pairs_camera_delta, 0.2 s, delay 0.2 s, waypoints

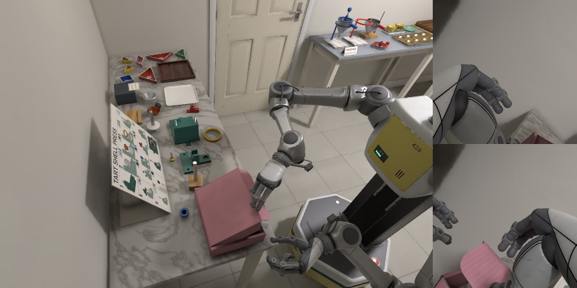R 148 198 806, -35 87 35, -54 11 -83, 47, tips 13 19 134, 26 81 135, 7 82 135, -11 43 71. L 177 330 744, -93 -8 35, 31 -66 68, 47, tips 13 -19 134, 26 -81 135, 7 -82 135, -11 -44 70. Base. Camera 1680, 3 -69 -73

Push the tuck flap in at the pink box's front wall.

R: position x=+0 y=+0 z=+1 rotation rx=+0.5 ry=+0.3 rz=-0.3 grip=+1 thumb thumb_x=+0 thumb_y=+0 thumb_z=-1 index index_x=+0 index_y=+1 index_z=+0 middle middle_x=+0 middle_y=+0 middle_z=+0 ring ring_x=+0 ring_y=+0 ring_z=-1 | L: position x=-29 y=+4 z=-18 rotation rx=-4.8 ry=+13.2 rz=+1.9 grip=+19 thumb thumb_x=-2 thumb_y=+12 thumb_z=+0 index index_x=+0 index_y=-11 index_z=+0 middle middle_x=+0 middle_y=-11 middle_z=+0 ring ring_x=+0 ring_y=+0 ring_z=+1 | base forward=+0 left=+0 turn_left=+0.0
